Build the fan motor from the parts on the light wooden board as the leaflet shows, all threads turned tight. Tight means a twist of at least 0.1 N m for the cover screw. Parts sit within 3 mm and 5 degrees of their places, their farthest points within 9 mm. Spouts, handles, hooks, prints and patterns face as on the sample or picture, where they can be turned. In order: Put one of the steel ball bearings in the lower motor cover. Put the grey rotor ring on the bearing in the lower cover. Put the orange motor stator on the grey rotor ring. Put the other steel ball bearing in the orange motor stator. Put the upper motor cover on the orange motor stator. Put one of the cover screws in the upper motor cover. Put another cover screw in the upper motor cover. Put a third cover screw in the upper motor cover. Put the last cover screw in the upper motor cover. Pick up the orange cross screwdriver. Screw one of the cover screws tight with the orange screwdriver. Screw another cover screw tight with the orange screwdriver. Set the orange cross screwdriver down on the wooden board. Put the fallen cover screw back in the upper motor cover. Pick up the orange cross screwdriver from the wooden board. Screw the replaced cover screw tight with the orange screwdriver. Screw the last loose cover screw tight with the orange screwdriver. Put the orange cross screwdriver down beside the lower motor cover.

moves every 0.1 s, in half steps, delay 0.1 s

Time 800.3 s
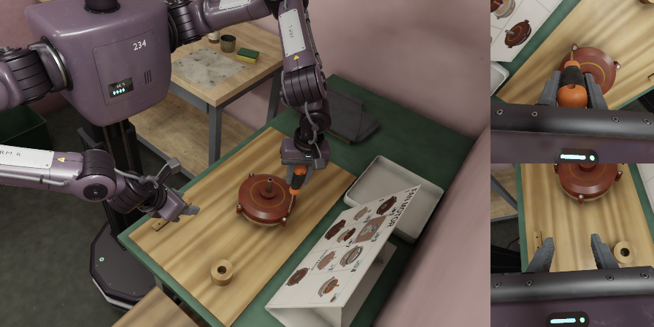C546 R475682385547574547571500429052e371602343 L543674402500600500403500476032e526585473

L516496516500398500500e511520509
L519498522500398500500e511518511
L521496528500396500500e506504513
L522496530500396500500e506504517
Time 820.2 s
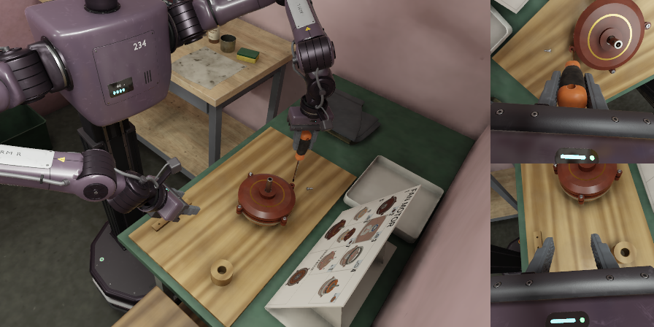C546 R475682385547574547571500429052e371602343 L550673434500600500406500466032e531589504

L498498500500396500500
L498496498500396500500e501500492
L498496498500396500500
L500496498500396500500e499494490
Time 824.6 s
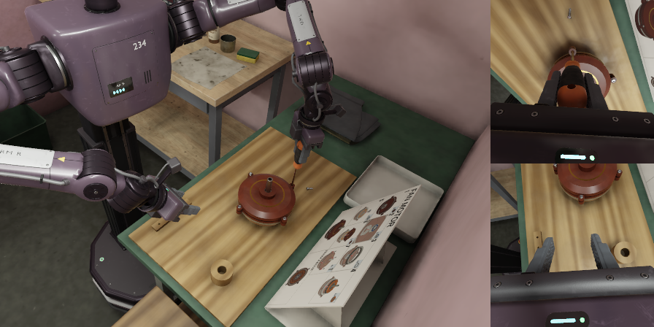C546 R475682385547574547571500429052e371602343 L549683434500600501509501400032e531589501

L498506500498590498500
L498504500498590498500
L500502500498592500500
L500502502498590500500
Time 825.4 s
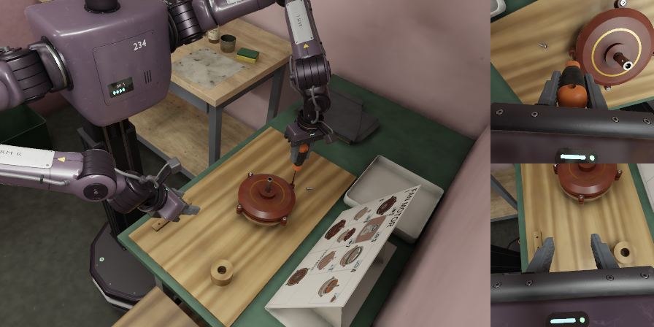C546 R475682385547574547571500429052e371602343 L550686434500600500406500466032e530586500

L502506498500590500500
L500504498500590498500
L500504502498592498500
L500502502498592498500
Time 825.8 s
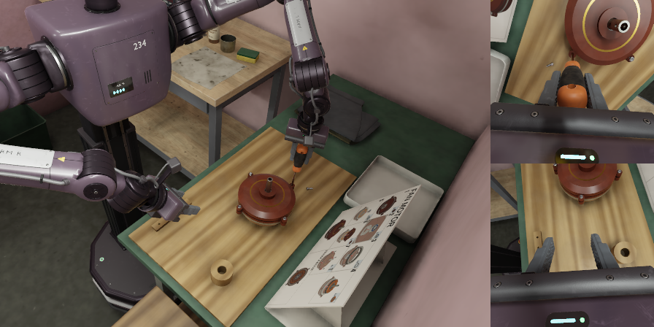C546 R475682385547574547571500429052e371602343 L550687434500600501410499543032e529584498

L500502498500590498500
L500504498500590498500
L504506500498588500500
L500504500498560498500
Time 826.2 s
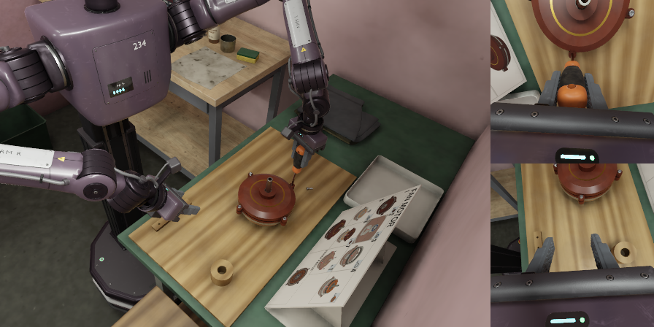C546 R475682385547574547571500429052e371602343 L550688434500600501458499591032e528583496

L502500500498524498500
hold
hold
L500488500e503506506
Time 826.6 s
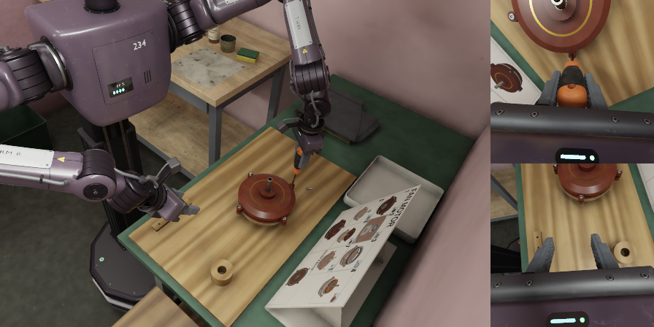C546 R475682385547574547571500429052e371602343 L551689434499600500476499597032e528583496

L500478500e503508510
L500482502
hold
hold
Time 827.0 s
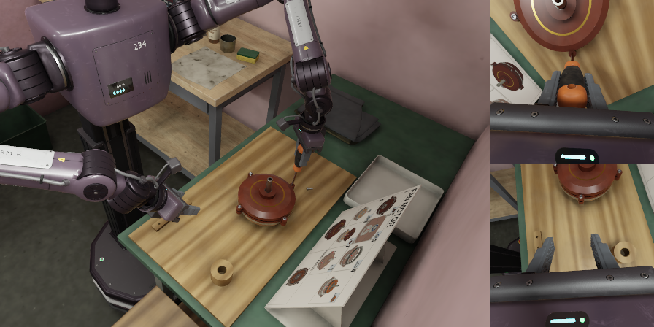C546 R475682385547574547571500429052e371602343 L551686434499600500476500597032e529584498

L500496500
L500492500
L500478500e500500502
L498460500e501504510
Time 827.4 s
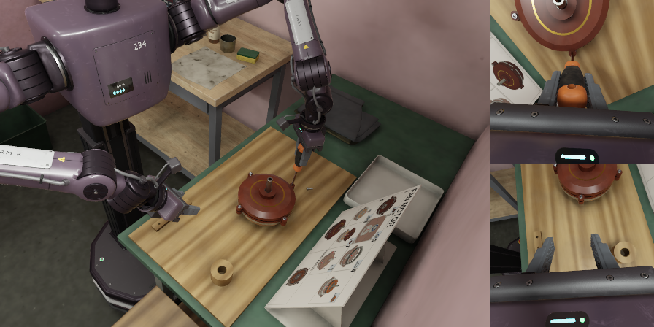C546 R475682385547574547571500429052e371602343 L551685434499600500476500597032e529584498

L498454500e502506514
L498456500500492498500e503506512
L492464503500456498500
L491476505500416500500
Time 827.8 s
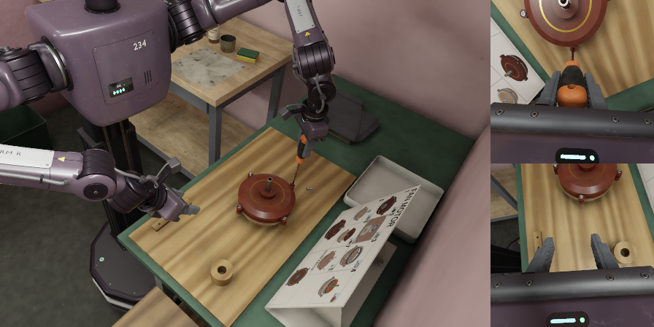C546 R475682385547574547571500429052e371602343 L551675434501600500462500592032e529585503

L496486504500398502500
L496492502500396500500e502504496
L496496500500396500500e502502496
L496496500500396500500
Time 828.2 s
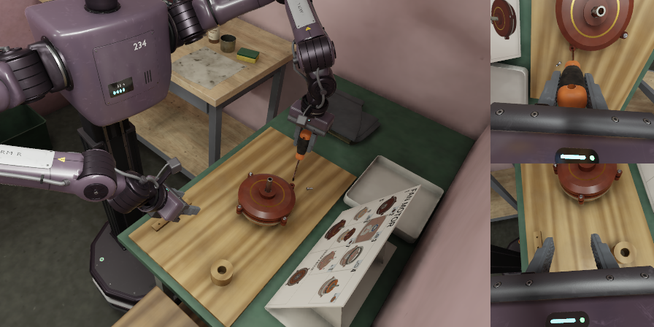C546 R475682385547574547571500429052e371602343 L550673434500600500407500538032e529586504

L496496500500394500500
L496496500500394500500e504510496
L498496500500396500500
L498498500500396500500e502502496
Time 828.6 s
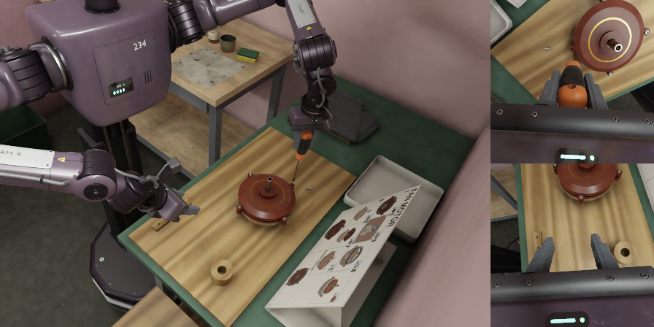C546 R475682385547574547571500429052e371602343 L550673434500600500409500459032e530589504

L498498500500396500500e499494492
L498496500500396500500
L494496499500396498500e503506494
L498498498500394500500e501500492
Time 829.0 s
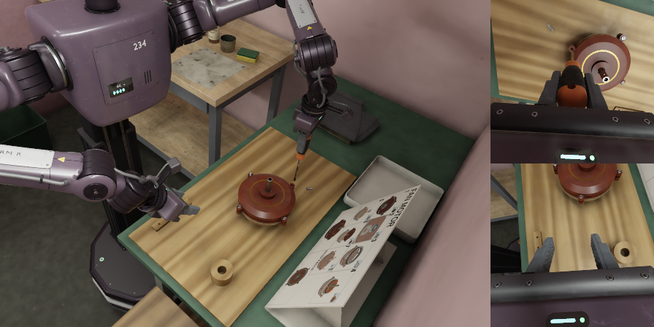C546 R475682385547574547571500429052e371602343 L550673433500600500466500406032e531589504

L498498500500394500500
L498498500500396500500e497490490
L498500500500396500500
L500498498500394500500
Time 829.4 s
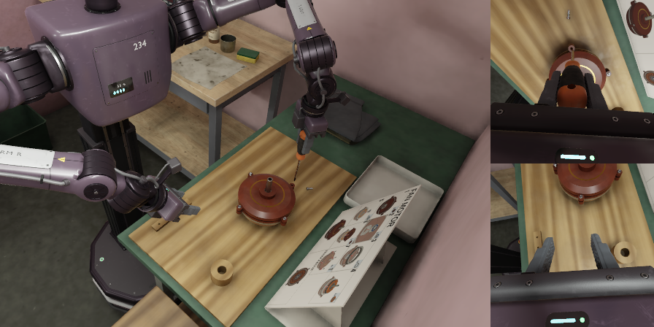C546 R475682385547574547571500429052e371602343 L550673433500600500544500410032e530589503

L498500500500396500500e501500490
L500500500500396500500e497490490
L500498500500396500500
L500498500500394500500e503508494
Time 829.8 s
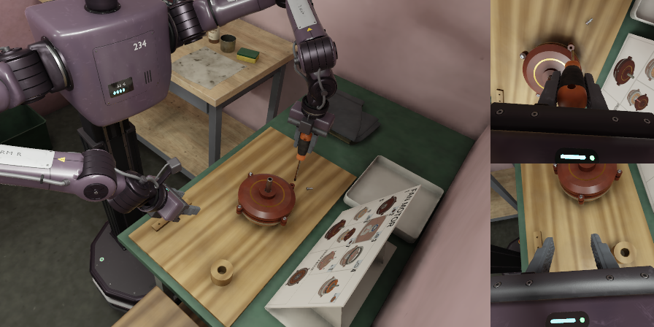C546 R475682385547574547571500429052e371602343 L550673432500600500595500470032e531589503

L500500500500394500500e499496492
L498500500500396500500e499496492
L498500500500396500500
L498500502500396500500e504506496
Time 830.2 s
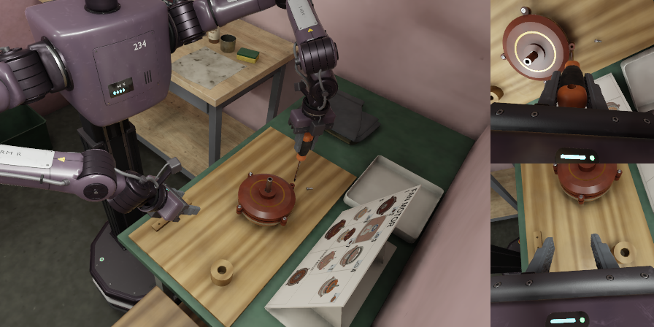C546 R475682385547574547571500429052e371602343 L551674432500600500588500548032e531590502

L500500502500394500500e500496496
L499500506498402500500e500498496
L498500502500440500500
L498498500500480500500
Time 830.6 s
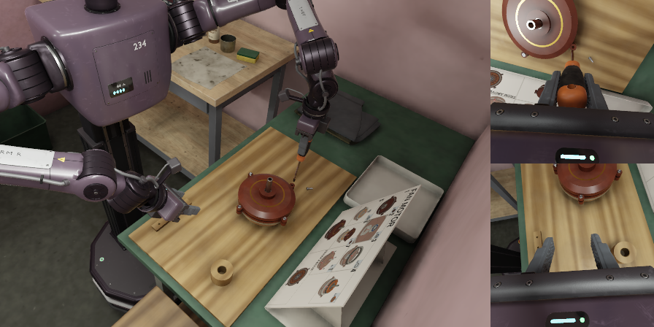C546 R475682385547574547571500429052e371602343 L551674433500600500540500592032e531590503

hold
hold
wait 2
L496496504
hold
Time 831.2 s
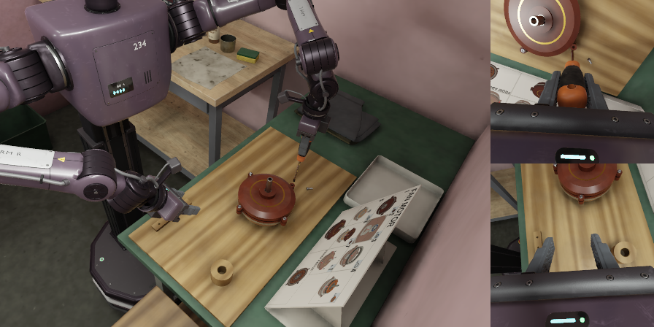C546 R475682385547574547571500429052e371602343 L551674433500600500539500592032e531590503

hold
hold
L498506502
L498522502
L498528502
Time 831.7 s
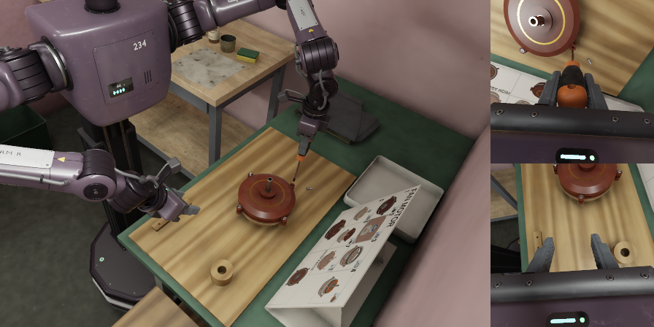C546 R475682385547574547571500429052e371602343 L551675433500600500539500592032e531591503

L498518502
L494510501500520498500
L492508501500556498500
L496506498500582500500
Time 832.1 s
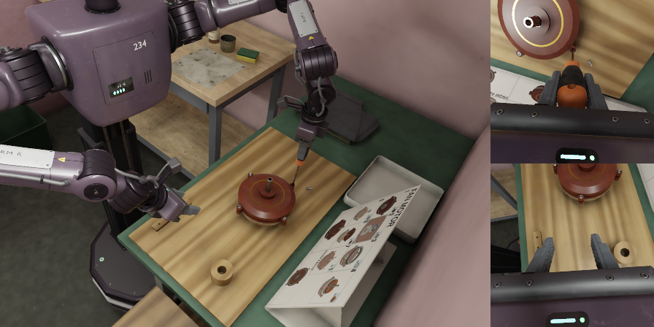C546 R475682385547574547571500429052e371602343 L551679433500600500545500590032e532592503

L498504500500588500500
L498506500500588500500
L498506498500590500500
L496506500500590498500
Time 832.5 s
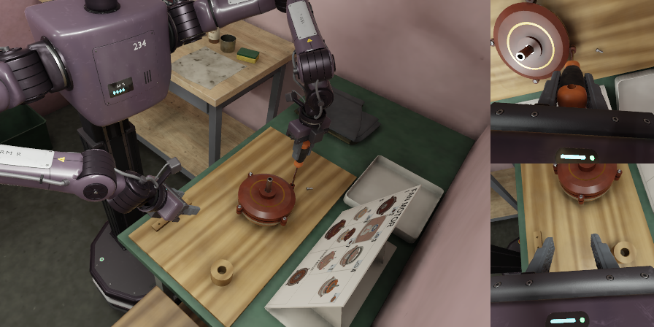C546 R475682385547574547571500429052e371602343 L550681433500600500593500536032e532591501

L496508502498590498500
L496508502498590498500
L496504500500590498500
L498504500500590498500
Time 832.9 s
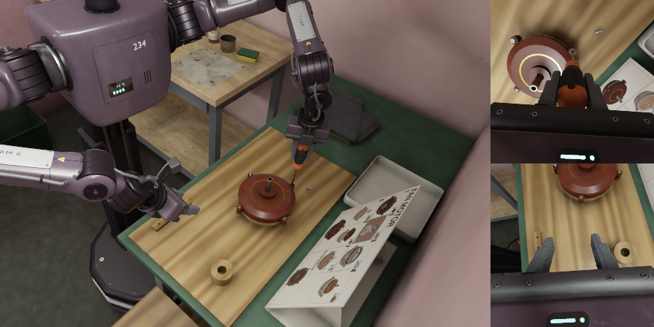C546 R475682385547574547571500429052e371602343 L550683433500600500595500468032e531590501

L498506500500590498500
L498504502498586498500
L498500500498556498500
L500498500498520498500
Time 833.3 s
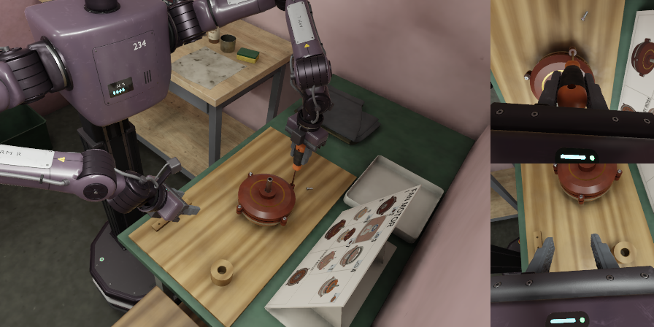C546 R475682385547574547571500429052e371602343 L549685433500600501557501418032e531589501

L500498500
hold
Le497494494
L500488500
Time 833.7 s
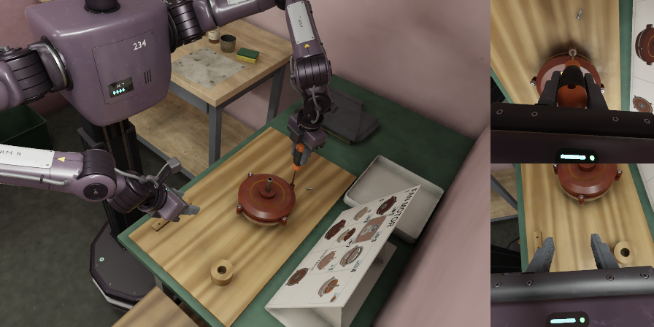C546 R475682385547574547571500429052e371602343 L549685433499600501553501415032e531589500

L498478500e500500502
L498482500
hold
hold
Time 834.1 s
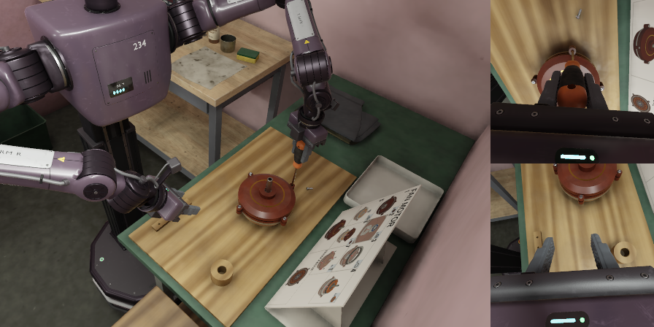C546 R475682385547574547571500429052e371602343 L549682433500600500553501415032e531588501

hold
L500482500
L500466500
L498462500
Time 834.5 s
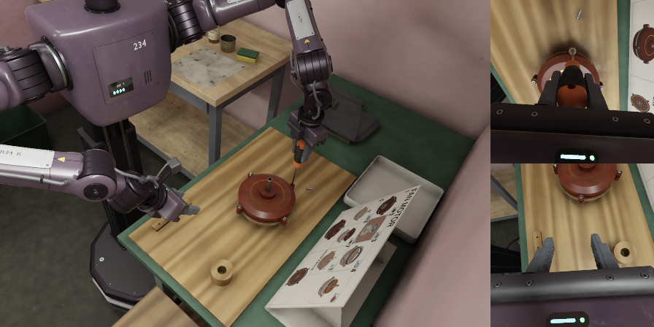C546 R475682385547574547571500429052e371602343 L550680433499600500554501416032e530587502

L496468502
L496480502
hold
hold
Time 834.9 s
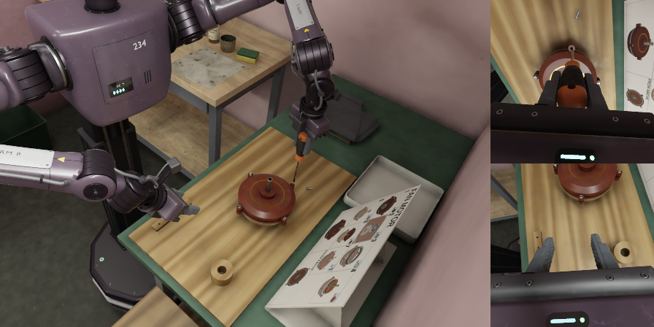C546 R475682385547574547571500429052e371602343 L549674433500600500554499416032e529586503

hold
L496486496498500502500
L486472487496498504500
L472468463493496511500
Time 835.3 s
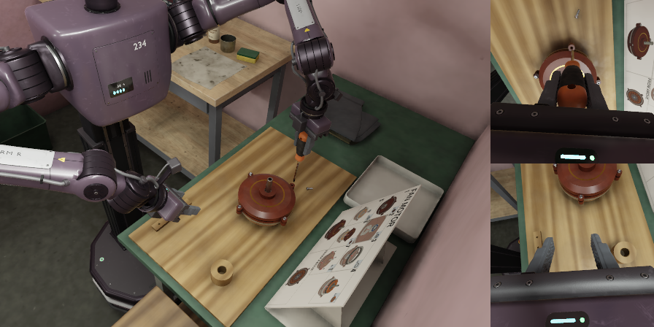C546 R475682385547574547571500429052e371602343 L549673432500600499554500416032e529586503

L457472441490494517500
L437480429486494522500e503502471
L419492431481492524500e506514485
L410510440479492527500e512530503
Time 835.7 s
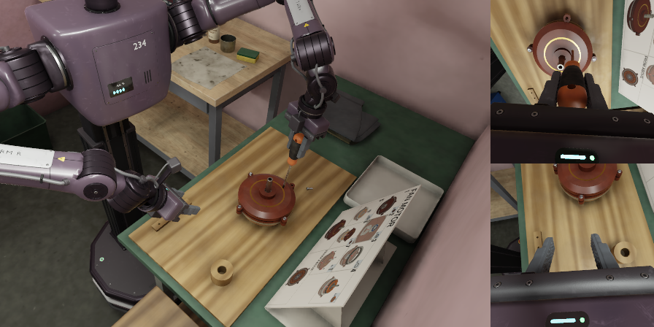C546 R475682385547574547571500429052e371602343 L538668418486598490558500418032e530586498

L406522453479492527500e517544510
L401530463479490525500e516546516
L402538467479490525500
L404540469479492525500
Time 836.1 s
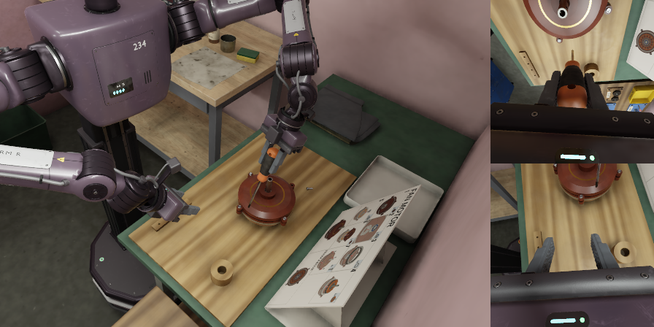C546 R475682385547574547571500429052e371602343 L518673408469591473563499423032e533596502

L406538471479492525500
L412536470481492524500
L418534473482492522500
L429528478484494518500e505534493
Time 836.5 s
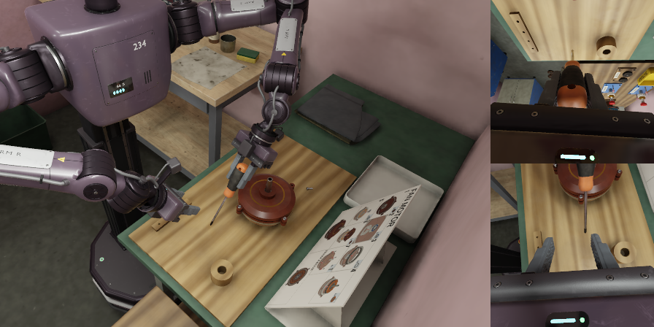C546 R475682385547574547571500429052e371602343 L498682400455579458568500427032e535607503

R498500502 L440524485485494514500e503526494
R505510509 L459518491489496511500
R514524516 L473512493493498509500
R523534524 L485504496
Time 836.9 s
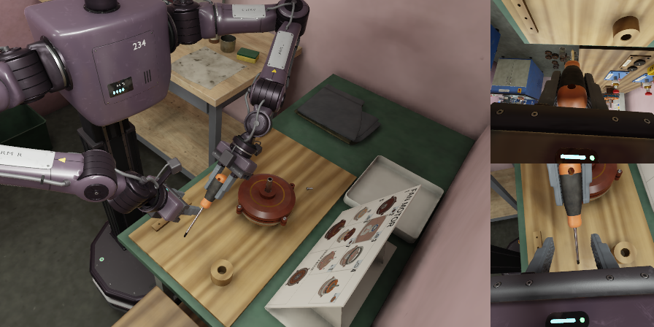C546 R475683386547574547571500429052e372602343 L487686397450571450570500429032e536611502

R527540527
R523536527
R517528522
R512520515
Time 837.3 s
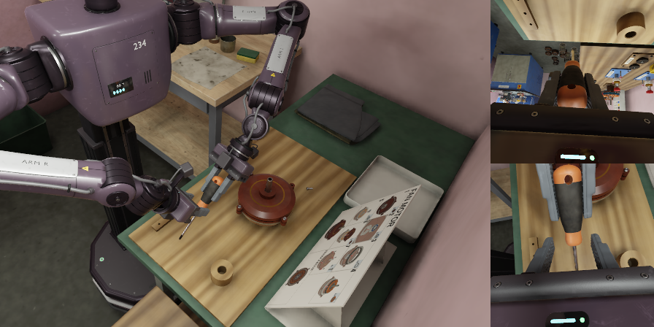C546 R481692392547575547571500429052e383607341 L486687396449569449571500429032e536612502

R507514511
R503506506
hold
hold
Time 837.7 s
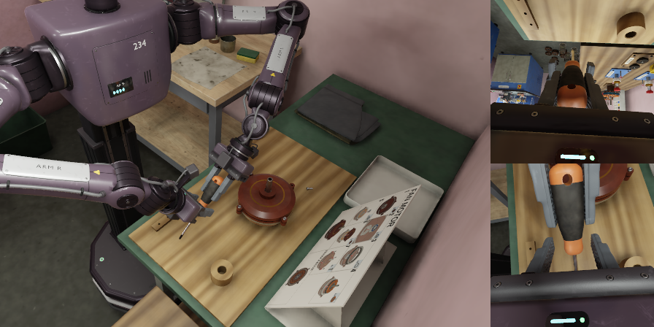C546 R483695394547574547571500429052e385608341 L486687396449569449571500429032e536612502

R496500502500500500460
R498500502500500500460
R498498500500500500460
R498498500
R498498502500500500460
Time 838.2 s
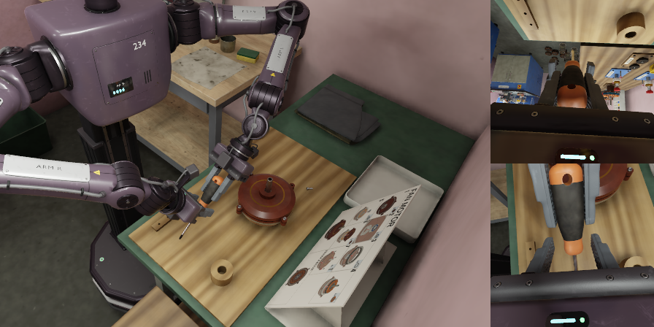C546 R483695393547574547571500429041e385608341 L486687396449569449571500429032e536612502

R498500502500500500466
hold
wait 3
L498498500498498500523
hold
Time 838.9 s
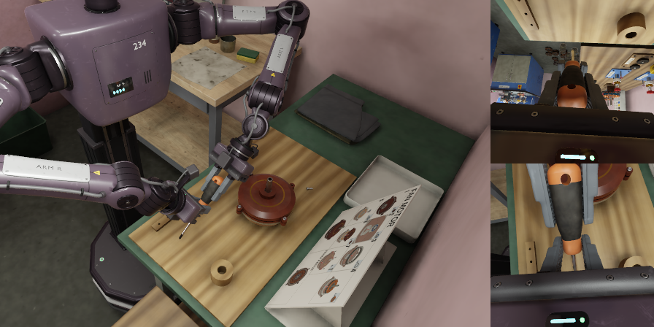C546 R483695393547574547570500429026e385608341 L486687396449570450570500429032e536612502

hold
R498498502
hold
hold
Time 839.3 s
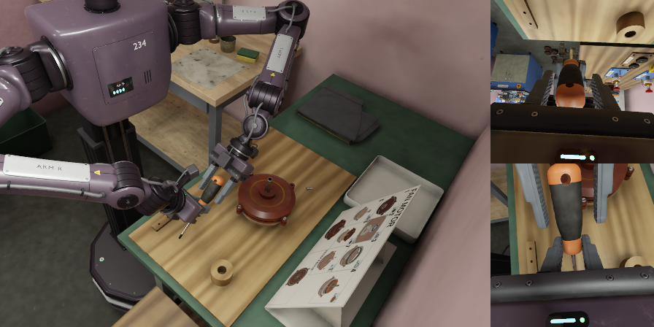C546 R483695394547575547571501429026e385608341 L486687396449569449571500430055e536612502

hold
hold
L507486511
L519472522
L532456535502502498500
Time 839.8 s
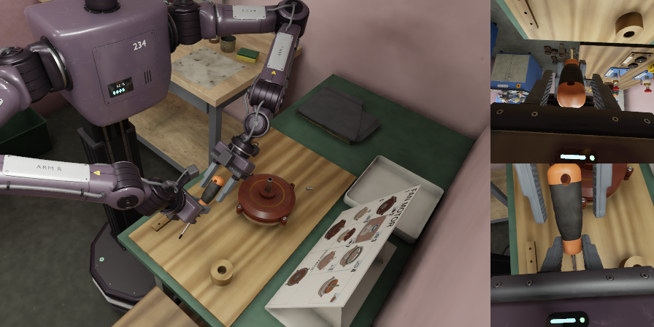C546 R483695393547574547571501429026e385608341 L488684398449569449571500430055e535611506

L546446547504502496500
L561454553507506489500
L573472556514510480500
L579498553521512473500e496464496
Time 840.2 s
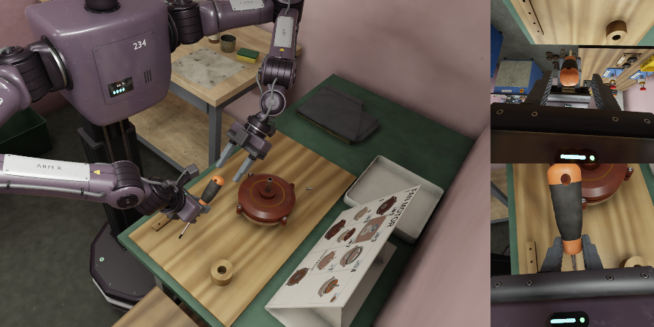C546 R483695394547575547571500429026e385608341 L501675410454576455568498427055e533607516

L580518547524514467500e499460472
L581528543528516463500e503464457
L581530543528518463500e502464451
L582532545528518463500e500464452
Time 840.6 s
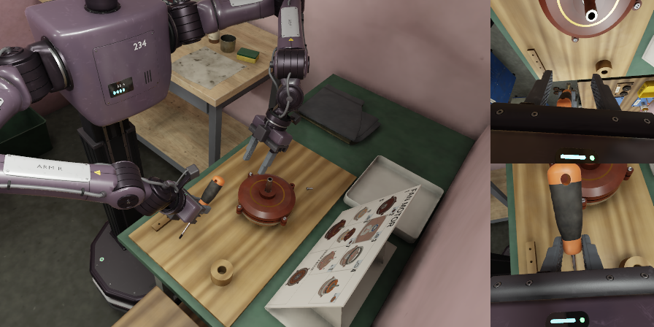C546 R483695393547575547571501429026e385608341 L519681419471593476558497419055e533599510

Re506496501 L582536547526516461500
L582542545525516459500
L581550543525516459500
L581558541524516461500
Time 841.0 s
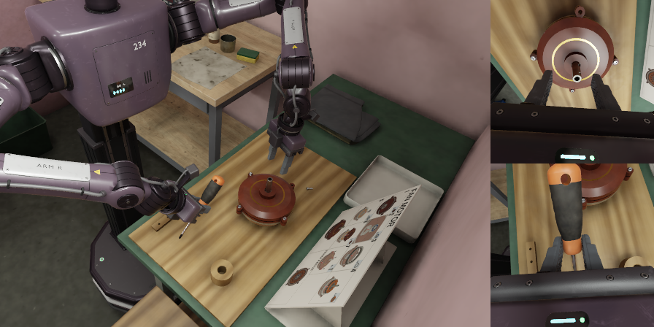C546 R483695394547575547571500429026e385607341 L535688428494600494548497412055e533595504

L579564539520516461500
L573568536516514464500e510534467
L566568533514512466500e513554472
L556562530513512470500e510550481
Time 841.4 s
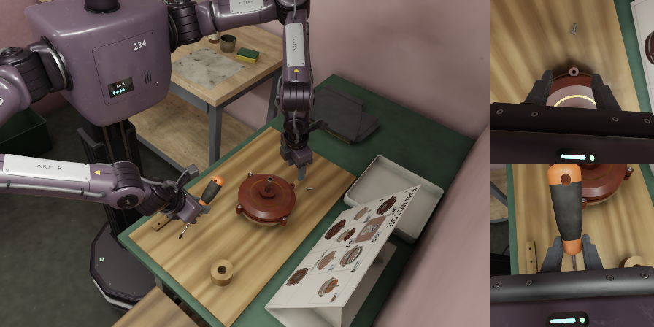C546 R483695393547575547571500429026e385607341 L554705437524597509537499407055e535601495

L545552523509510475500e508548481
L532538516506506481500e504532485
L519526512505504487500e502522484
L509512505e501510488
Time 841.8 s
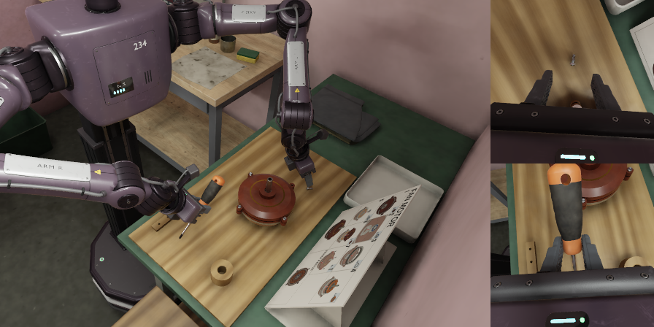C546 R483695394547575547571501429026e385607341 L562714441538592513532500405055e536608493

L500502502500502498500
hold
hold
L504514502500502500468e502520498
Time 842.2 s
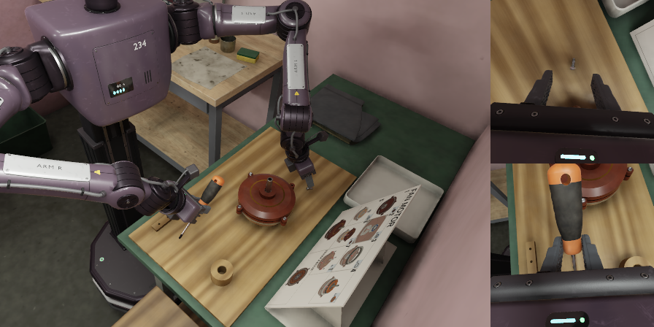C546 R483695394547575547571501429026e385607341 L563715441539591512531500405055e536608493

L510530503500506500500e504536502
L515542506500506500500e504542504
L515544506500506498500e502540502
L511536505
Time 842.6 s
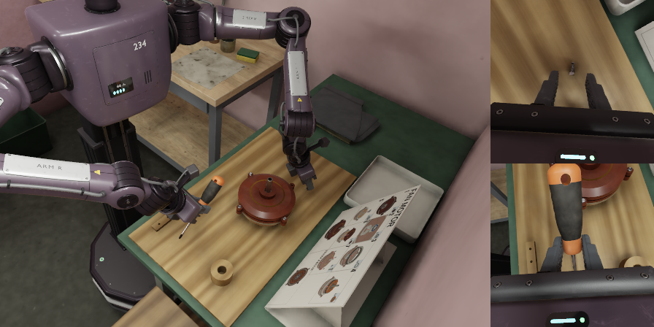C546 R483695394547575547571501429026e385607341 L565722442539591511527500404031e536614495

L506524503
L504516502
L502512502
L500506502
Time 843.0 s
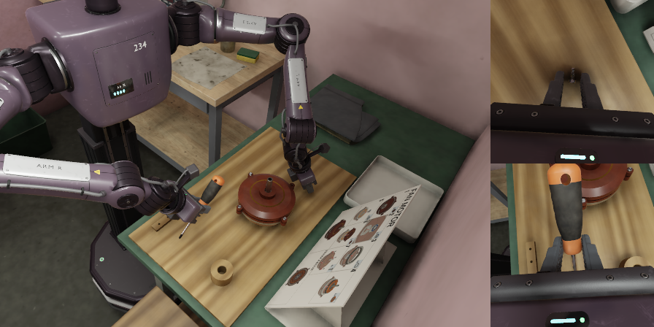C546 R483695394547575547571501429026e385608341 L567728442540591511526500404023e536619494

hold
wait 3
L498496498
hold
hold
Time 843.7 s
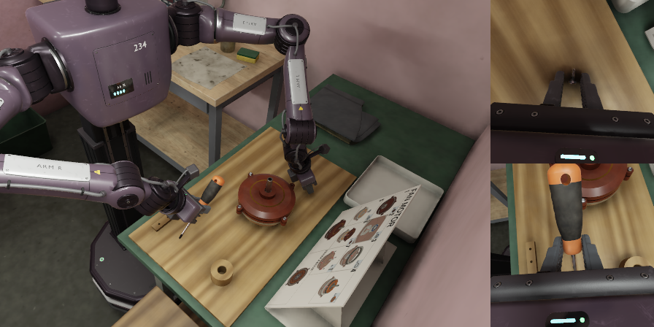C546 R483695394547575547571501429026e385608341 L568728442540591511526500404023e536619494

hold
L498498500500500500477
hold
L498498502
L498498502
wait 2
